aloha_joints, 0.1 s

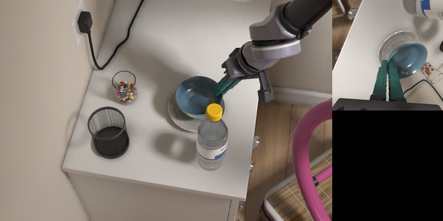R joints -85 42 -20 121 -11 -1 101, 472 405 921, 31 24 -92, 25 91 33, 4. Camera -31 845 1933, 45 -26 -86, -56 -83 -4
[-1.479, 0.731, -0.347, 2.113, -0.191, -0.018, 1.769, 0.05]

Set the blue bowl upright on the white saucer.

[-1.475, 0.753, -0.344, 2.112, -0.178, -0.045, 1.775, 0.00]
